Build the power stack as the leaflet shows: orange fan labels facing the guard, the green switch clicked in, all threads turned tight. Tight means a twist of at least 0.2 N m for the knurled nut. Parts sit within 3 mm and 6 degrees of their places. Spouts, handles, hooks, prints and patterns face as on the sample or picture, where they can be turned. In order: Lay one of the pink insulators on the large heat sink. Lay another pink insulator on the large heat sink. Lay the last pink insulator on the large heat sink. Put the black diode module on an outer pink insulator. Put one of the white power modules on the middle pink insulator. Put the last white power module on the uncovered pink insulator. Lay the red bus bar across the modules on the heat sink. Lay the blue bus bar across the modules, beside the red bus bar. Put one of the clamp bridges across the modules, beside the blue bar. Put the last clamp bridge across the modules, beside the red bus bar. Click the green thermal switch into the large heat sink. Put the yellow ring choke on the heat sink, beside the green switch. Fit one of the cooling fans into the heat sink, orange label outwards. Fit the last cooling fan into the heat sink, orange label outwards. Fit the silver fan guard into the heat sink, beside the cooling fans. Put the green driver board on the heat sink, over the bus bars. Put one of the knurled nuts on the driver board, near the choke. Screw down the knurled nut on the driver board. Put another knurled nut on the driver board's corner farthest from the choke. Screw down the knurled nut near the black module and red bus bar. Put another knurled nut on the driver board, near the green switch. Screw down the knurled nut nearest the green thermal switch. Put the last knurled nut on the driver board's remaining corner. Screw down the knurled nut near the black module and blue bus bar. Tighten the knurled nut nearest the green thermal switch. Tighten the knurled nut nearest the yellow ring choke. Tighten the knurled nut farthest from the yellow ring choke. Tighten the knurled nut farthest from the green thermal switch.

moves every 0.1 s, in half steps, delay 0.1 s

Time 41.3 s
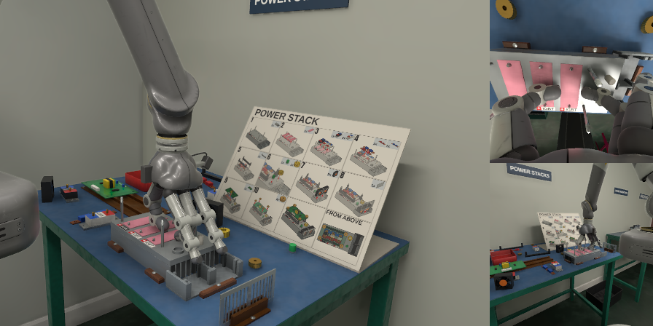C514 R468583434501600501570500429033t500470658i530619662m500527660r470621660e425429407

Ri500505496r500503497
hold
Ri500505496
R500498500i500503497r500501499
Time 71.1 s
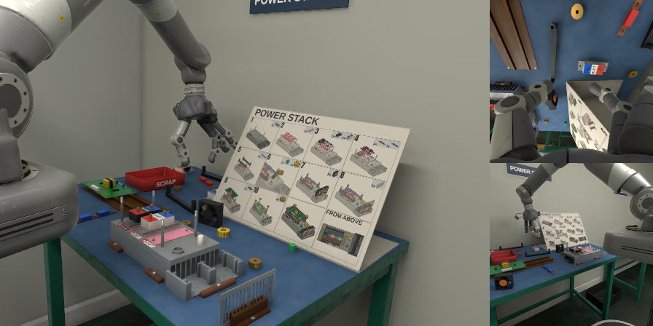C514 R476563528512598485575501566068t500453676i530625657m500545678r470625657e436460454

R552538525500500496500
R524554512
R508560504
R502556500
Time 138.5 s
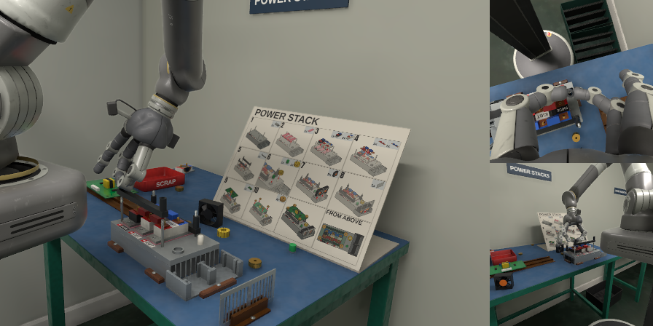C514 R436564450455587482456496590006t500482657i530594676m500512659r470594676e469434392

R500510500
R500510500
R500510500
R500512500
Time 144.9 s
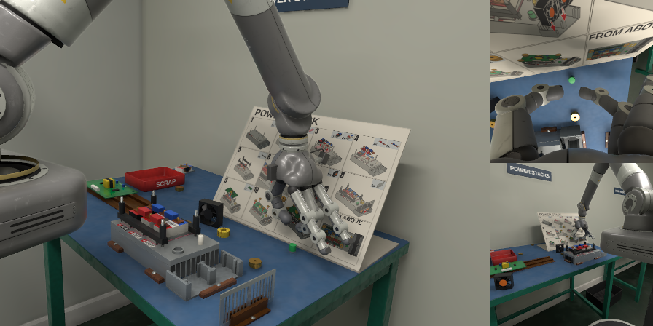C514 R533584449511599506551500414024t500475657i530625657m500523660r470625657e472442410

R504518500502504498500
hold
R498500500500500498500
hold
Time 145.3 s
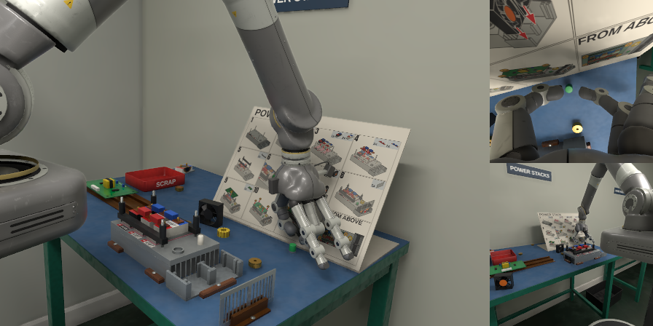C514 R534588449512599507547500412024t500475657i530625657m500523660r470625657e473443411

hold
hold
R498502500
R494504500
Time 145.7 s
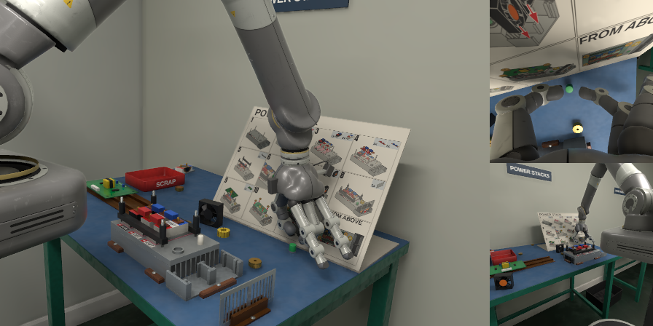C514 R534588449513599507547500412024t500475657i530625657m500523660r470625657e473443411

R492510500
R492516500
R494520500
R498520500
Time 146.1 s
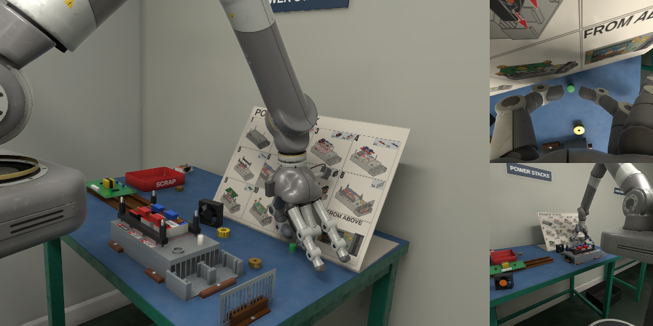C514 R532591449512599507547500412024t500475657i530625657m500523660r470625657e474444412

R500516500
R500508500
R500502500
hold
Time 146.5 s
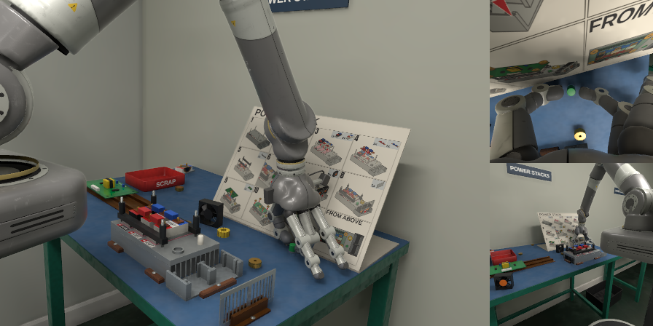C514 R532593449512599507547500412024t500475657i530625657m500523660r470625657e475445413

Rt500506500m500495500
hold
Rm500495500
Rt500503500m500495500
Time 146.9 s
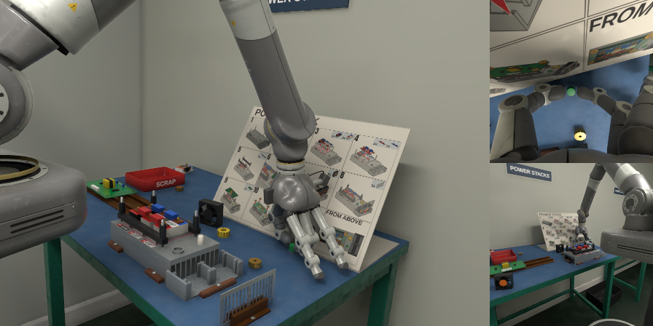C514 R532594449512599507547500412015t500480657i530625657m500518660r470625657e475445413

Rt500503500m500495500
Rm500495500
Rt500501499i500499501m500496498r500499501
Rt500506496i500496504m500488492r500496504
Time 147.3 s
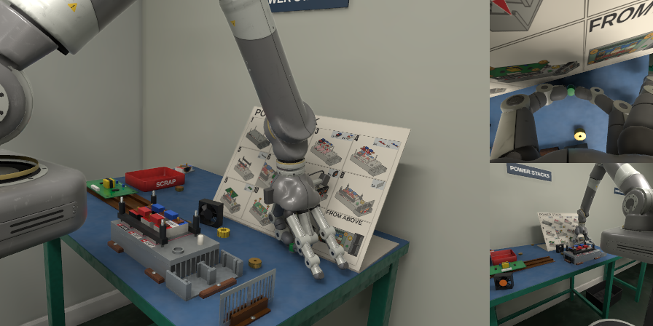C514 R532593449513599507547500412011t500481658i530625657m500516661r470625657e475445413

Rt500511493i500493506m500480487r500492506
Rt500512492i500491507m500480487r500492507
Rt500514493i500490507m500478488r500492506
Ri500494505m500478487r500492506
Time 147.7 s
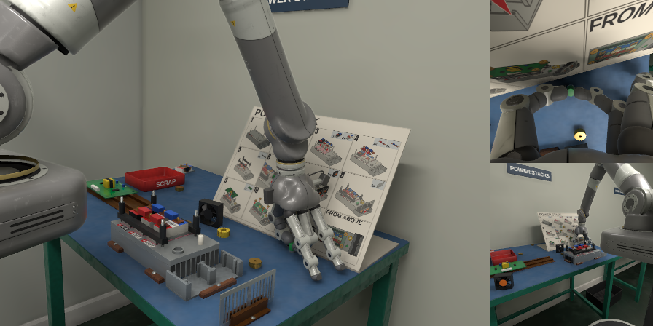C514 R532593449512599507547500412009t500482656i530611668m500514659r470617664e475445413

Ri500498502r500492506
Rr500495503
hold
R500498502
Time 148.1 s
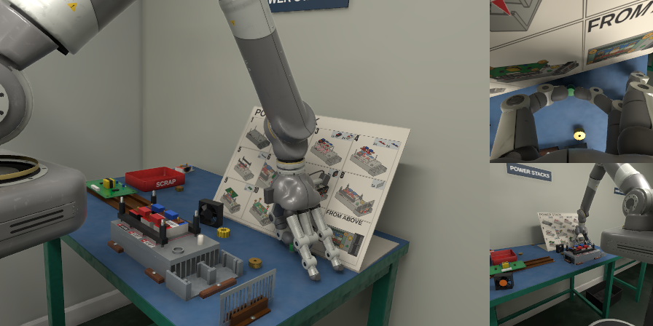C514 R532593449513599506547499412008t500482657i530608671m500514660r470612667e474445413

R500492500i500500499r500492505
R500480500
R500466500r500492505
R498466500
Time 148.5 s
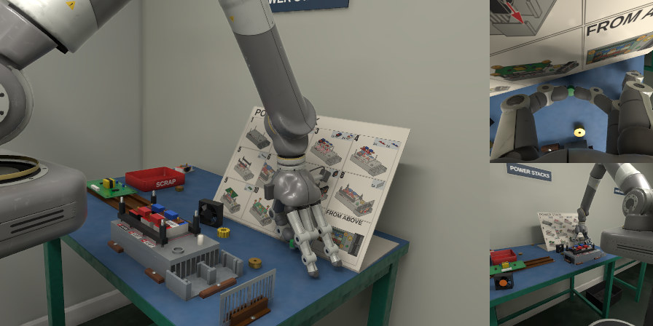C514 R532589449513599507547500412008t500482657i530603674m500514660r470604672e472443412

R500476500
R500488500
hold
hold
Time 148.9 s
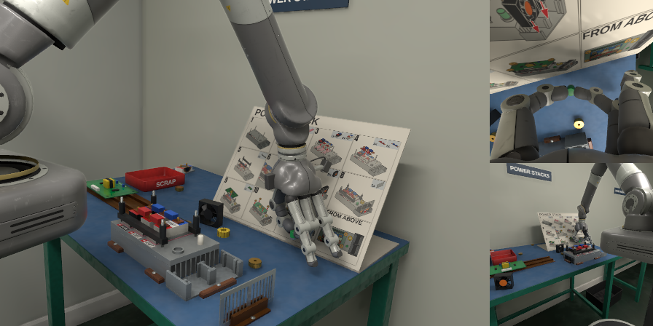C514 R532585449513599507547500412008t500482657i530602674m500514660r470601674e471441411

hold
B496500500
B484500500
B469500499
B460500499
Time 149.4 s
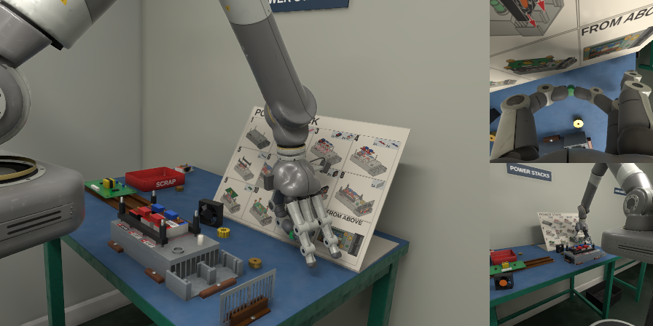C514 R530586446512599506547500412008t500482657i530602674m500514660r470601674e467441405

B462500499
B473500499
hold
hold
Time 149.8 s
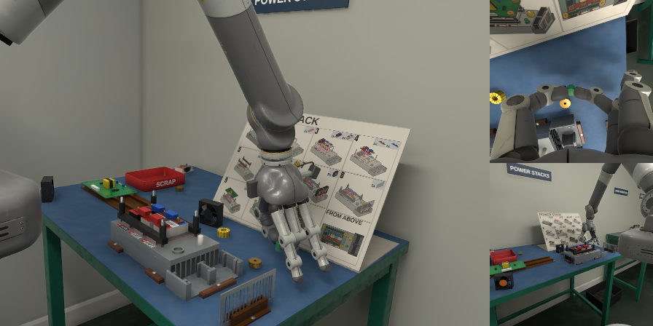C514 R522585432513599507547500412008t500482657i530602674m500514660r470601674e461441394

hold
hold
hold
hold
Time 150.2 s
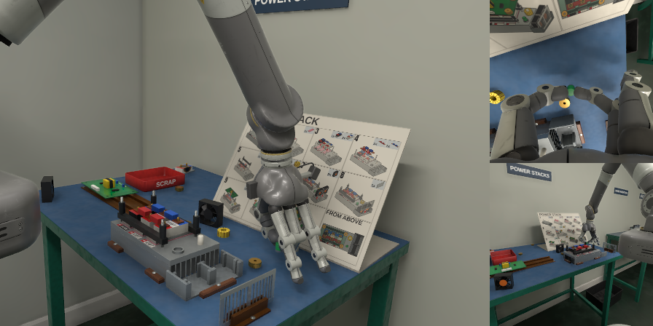C514 R523585433513599507547500412008t500482657i530602674m500514660r470601674e461441395

R500500500
R496492498500498500500
R492484498500492500500
R478466494498480502500
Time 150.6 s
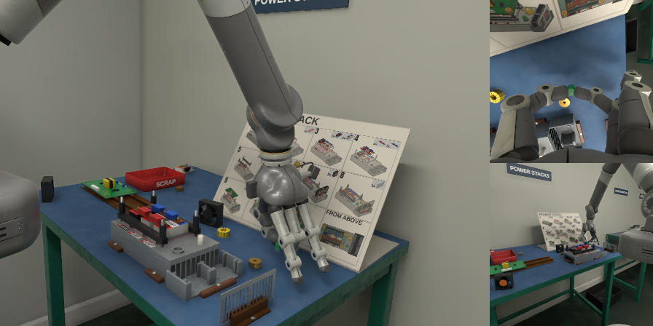C514 R522584433512599507548500412008t500482657i530602674m500514660r470601674e460439394

R462452489498466502500
R446450483498452502500
R434462481496444504500
R428480481496438504500
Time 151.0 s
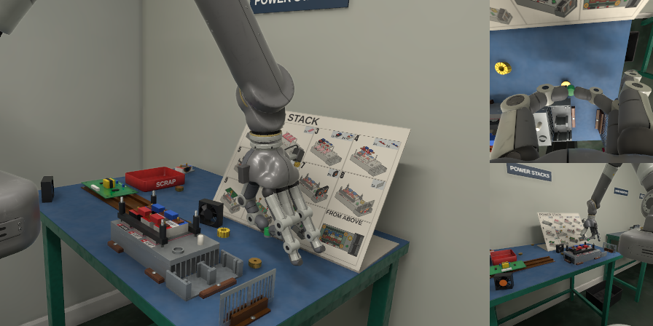C514 R513575430509599508572499431008t500482657i530602674m500514660r470601674e452431385

R426494479498436504500
R426498477500434504500
R428500479500434502500
R428500481502436502500
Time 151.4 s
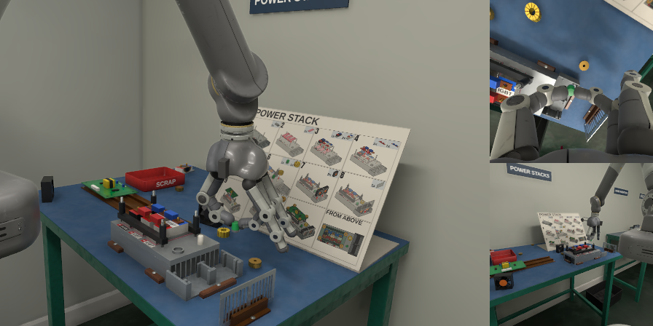C514 R496573425503599510597499474008t500482657i530602674m500514660r470601674e446427377

R428500481502438504500e485488462
R432502479502440502500
R438504481504444502500
R450514487504456502500
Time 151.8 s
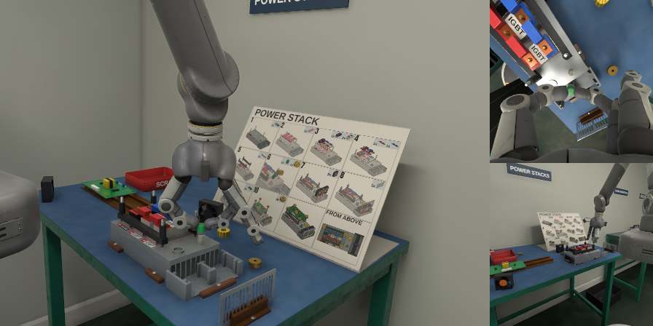C514 R480573421498599512598500522008t500482657i530602674m500514660r470601674e442424370

R466522489502470502500
R482522494502484502500
R494516498
R498508500500498500500
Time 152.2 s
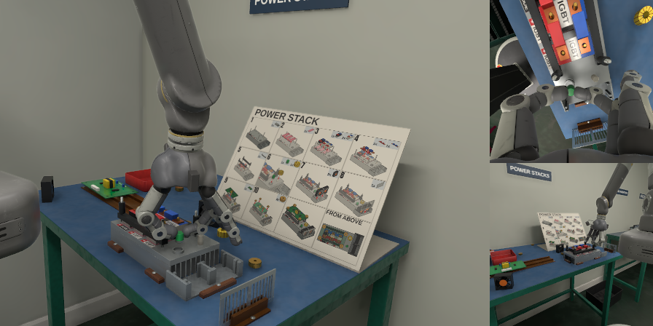C514 R474577419494599513591500541008t500482657i530602674m500514660r470601674e445425369

hold
hold
hold
hold
R500502500t500514492m500476484r500499500
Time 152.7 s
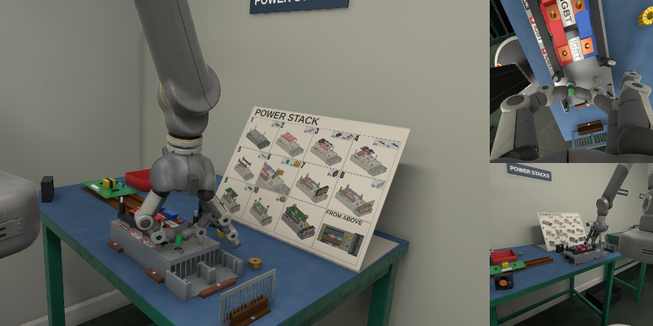C514 R474578419494599513591500542008t500482657i530602674m500514660r470601674e445425369

R500504498i500506496
R500506498r500498501
R500510500m500475484r500497501
R500512502
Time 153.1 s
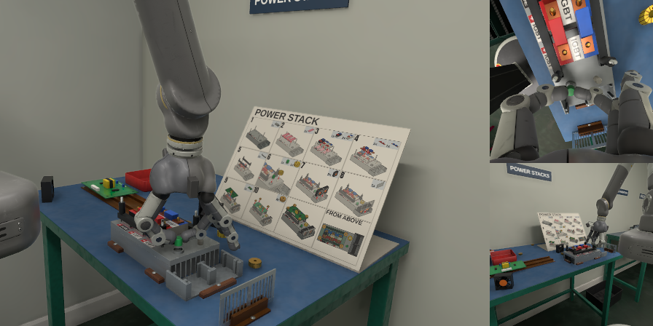C514 R474580419494599513591500542008t500482657i530602674m500514660r470599675e447426369

R500510502
R500506500r500497501
R500504498
R500508500
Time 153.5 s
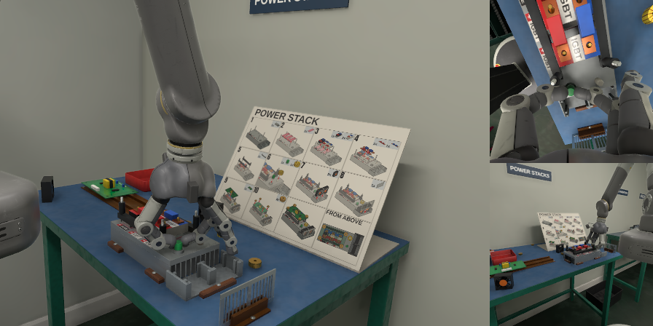C514 R474581419494599513591500542008t500482657i530602674m500514660r470595676e448427370

R500512500
R500514500
R500516500
R500516500
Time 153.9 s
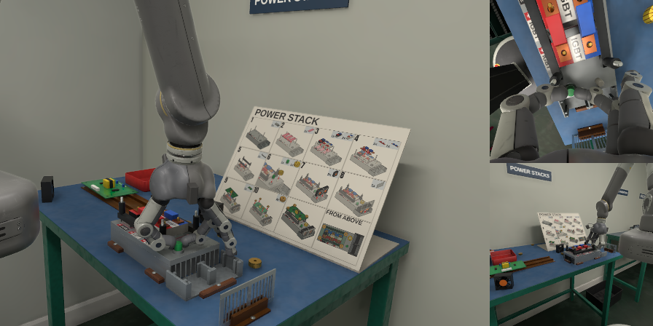C514 R474582419495599513591499542009t500482656i530602674m500514659r470595676e449427371

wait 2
R500510500500500502500
R500504500
R500502500
R498500500
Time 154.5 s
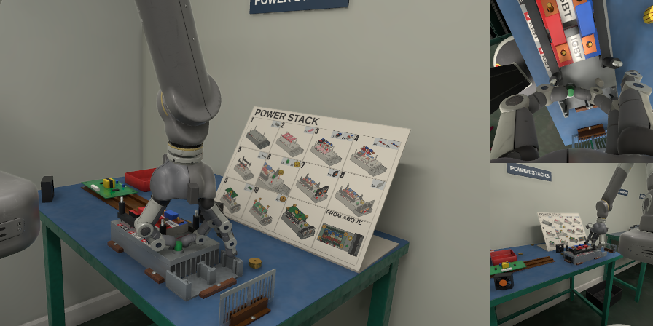C514 R474582419494599513591500542008t500482657i530602674m500514659r470595676e449427370

R500498500
R500496500
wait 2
Rt500511494i500504497m500481488
R500500500t500504498i500502499m500493497
Rt500499500i500501500m500501500
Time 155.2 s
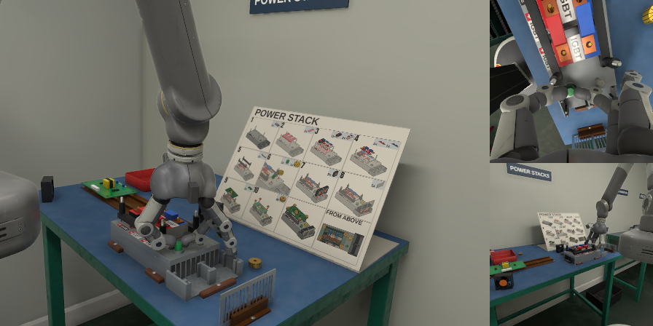C514 R474581419494599513591500542008t500482657i530602674m500514660r470595676e448427370

Rt500498500m500502500
Rt500497500m500503500
Rt500496500i500499500m500504500
Rt500494500i500511493m500507499r500514493
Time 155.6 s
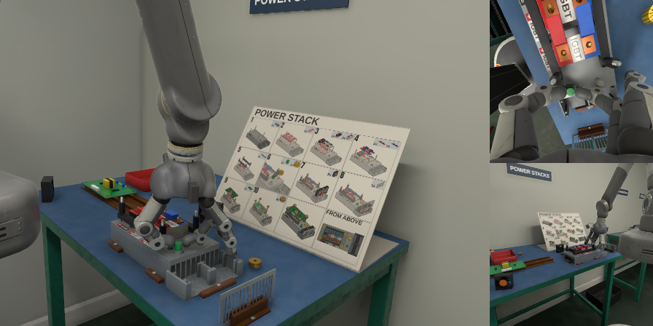C514 R474581419494599513591500542015t500479657i530602674m500517660r470595676e448427370

Ri500517488m500505499r500520489
Rt500499501i500517488m500503500r500522486
Ri500510492r500516489
R498492500i500509493r500511491
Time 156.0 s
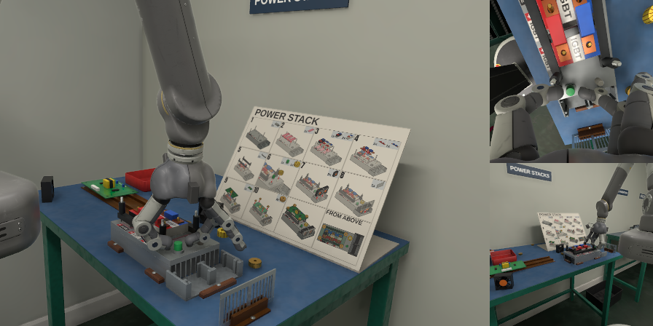C514 R474581419494599513591500542023t500475658i530618663m500522660r470618663e448427370

R500480500500502500500t500497500i500505496m500504500
R504460506498506500500t500492500i500504496m500508500r500502498
R508442520498510500500r500505496
R515446544496522502500i500502498r500505496
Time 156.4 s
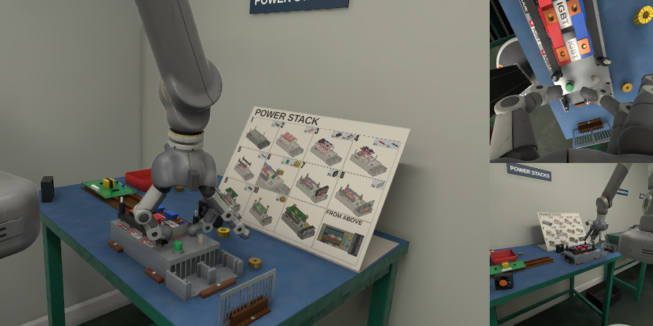C514 R474573421495599512593500538034t500470658i530623658m500528660r470621661e440423369

R527460564494536502500r500504496
R535482581492544502500e525514542
R536498591490550502500r500502498e545526555
R538518595490552502500r500504496
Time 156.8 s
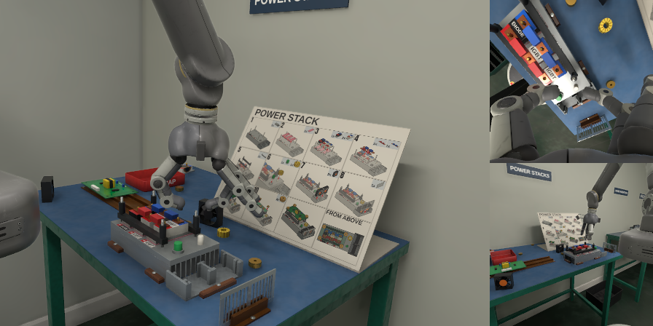C514 R481568438496600507600503505039t500468658i530625657m500530660r470622660e444426379

R540538599492554500500
R540558597492554498500
R536570591494550496500
R529570575496540496500r500502498
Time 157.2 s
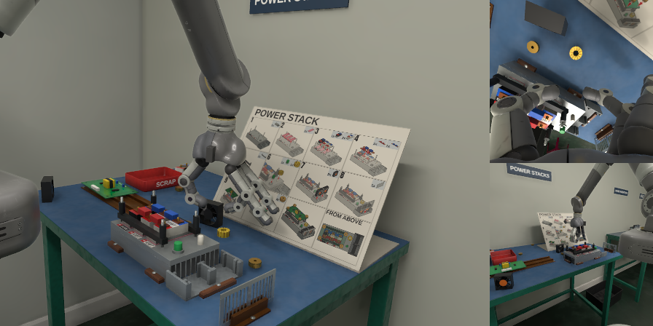C514 R490579459498600501594503465039t500468658i530625657m500530660r470622659e455439400

R521562552496530496500
R514542528498516496500r500504496
R506522510502506496500
hold
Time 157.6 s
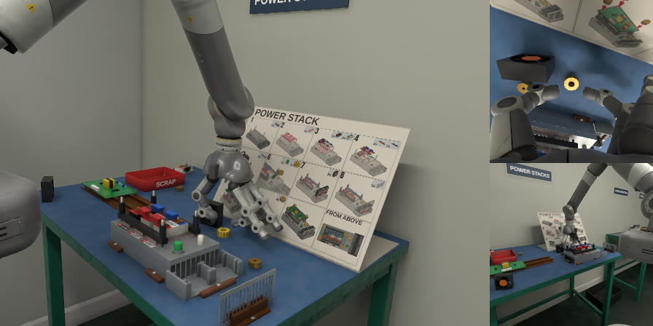C514 R493589467500600499587500451039t500468658i530625657m500530660r470621660e458447410

Rr500503497
hold
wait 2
R500502500r500503497
R500506500
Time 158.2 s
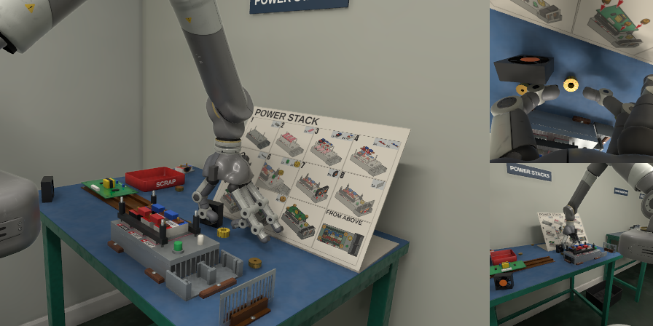C514 R493589467500600500587500451039t500468658i530625657m500530660r470620661e458447410

R500514500
R500520500r500503497
R500522500
R500522500r500503497
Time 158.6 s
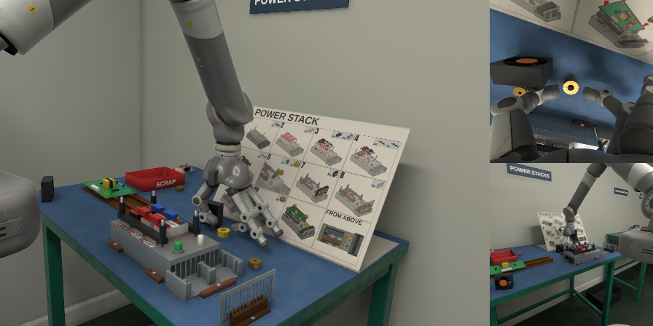C514 R493593467500600500587500451039t500468658i530625657m500530660r470619662e459449412

R500514500r500506494
R500506500
R500502500
R500502500r500507493
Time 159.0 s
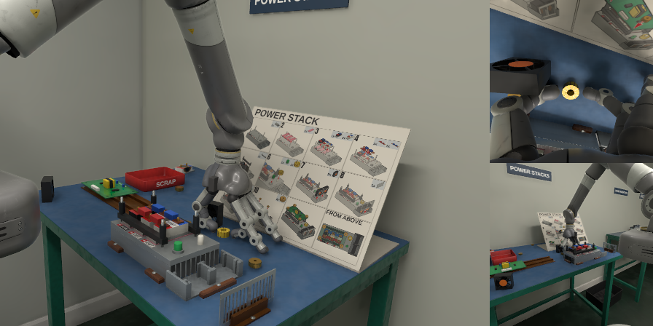C514 R493595467500600500587500451039t500468658i530625657m500530660r470618662e460450413

Rt500505500m500496500
Rt500508500m500492500r500506495
Rt500502499i500498502m500497499r500504496
Rt500503499i500493506m500496498r500499501
